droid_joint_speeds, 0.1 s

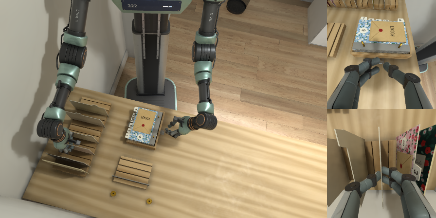R joints 32 15 58 13 -94 7, 566 -365 133, -4 1 -100, 97 -25 -5, 0, tips 0 -7 144, 12 6 146, -12 6 146. L joints 18 -1 65 36 -94 -16, 471 91 87, -17 -60 -79, -96 27 0, 7, tips 0 12 145, 12 -11 147, -12 -12 147. Torso joints 887. Base. Camera 908 -8 1245, -42 5 -90, 2 100 5

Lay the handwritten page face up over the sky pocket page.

[-0.01, 0.03, 0.22, 0.03, -0.21, 0.03, 1.00, 0.000, 0.000, 0.000, 0.000, -0.010, -0.007, 0.000, -0.010, 0.001, 0.00, 0.00, 0.00, 0.00, 0.00, 0.00, 0.95, 0.000, 0.000, 0.000, 0.000, 0.000, 0.000, 0.000, 0.000, 0.000, 0.000, 0.000, 0.000, 0.00]
